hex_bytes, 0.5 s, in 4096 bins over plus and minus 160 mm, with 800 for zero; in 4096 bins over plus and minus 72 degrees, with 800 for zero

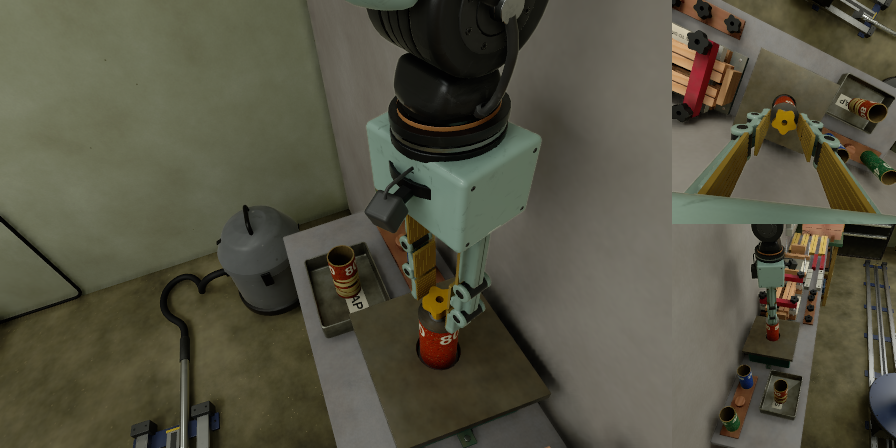R 59 417 272, 0 100 0, -53 0 84, 49. Base. Camera 659, -12 70 70, 99 17 0

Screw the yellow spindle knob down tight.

8008008008008007EFD7B800800800
